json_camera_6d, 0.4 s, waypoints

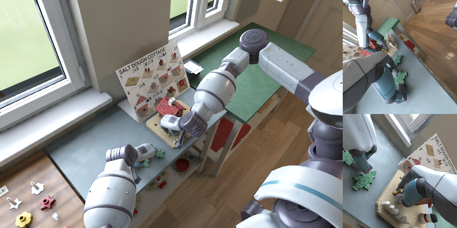R 0 89 1091, 7 43 90, -78 -54 32, 5, tips 23 48 152, 30 74 154, 5 72 153. L -133 221 1024, -22 50 84, -71 50 -49, 21, tips 24 -29 133, 25 -87 135, 9 -55 79. Base. Camera 926, 6 -66 -75
{"right": {"position": [0.000, 0.089, 1.091], "rotation": [-0.622, 0.722, -0.301, -0.780, -0.538, 0.320], "gripper": 0.005, "thumb": [0.023, 0.048, 0.152], "index": [0.030, 0.074, 0.154], "middle": [0.005, 0.072, 0.153]}, "left": {"position": [-0.133, 0.221, 1.024], "rotation": [0.665, 0.707, -0.240, -0.712, 0.504, -0.488], "gripper": 0.021, "thumb": [0.024, -0.029, 0.133], "index": [0.025, -0.087, 0.135], "middle": [0.009, -0.055, 0.079]}, "base": [0.000, 0.000, 0.000]}

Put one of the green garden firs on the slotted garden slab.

{"right": {"position": [0.000, 0.089, 1.091], "rotation": [-0.622, 0.723, -0.300, -0.780, -0.537, 0.321], "gripper": 0.013, "thumb": [0.023, 0.042, 0.152], "index": [0.030, 0.079, 0.154], "middle": [0.005, 0.077, 0.153]}, "left": {"position": [-0.132, 0.211, 1.012], "rotation": [0.664, 0.708, -0.240, -0.712, 0.502, -0.490], "gripper": 0.006, "thumb": [0.024, -0.031, 0.132], "index": [0.025, -0.083, 0.134], "middle": [0.009, -0.056, 0.080]}, "base": [0.000, 0.000, 0.000]}
